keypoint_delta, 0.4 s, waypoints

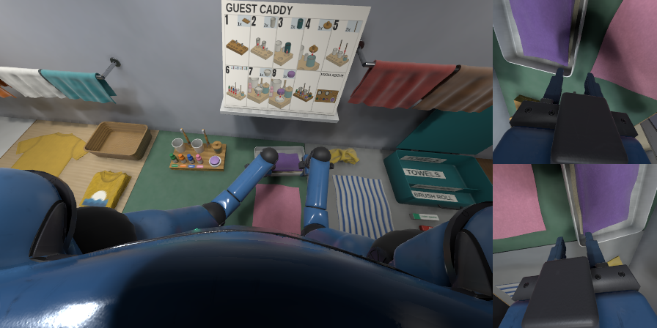R 303 798 386, 0 99 17, -1 -17 99, 39. L 92 798 382, -1 98 17, 1 17 -98, 42. Base. Camera 901, 0 88 47, 100 0 0

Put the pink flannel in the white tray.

R498502493500499496501501496 L499502493499500499500500499 B500500500
